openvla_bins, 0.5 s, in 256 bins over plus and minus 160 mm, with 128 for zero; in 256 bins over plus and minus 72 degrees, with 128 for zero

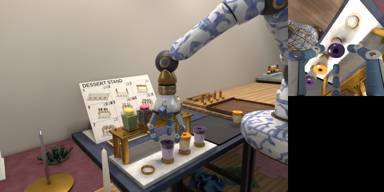R 81 137 673, 3 98 21, -70 -12 70, 61, tips 0 -39 146, 33 19 147, -33 19 147. Base. Camera 399, -4 -97 -22

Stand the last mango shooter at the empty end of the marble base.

145 46 157 128 128 128 111 128 128 128 128 128 128 128 128 128 128 128 128
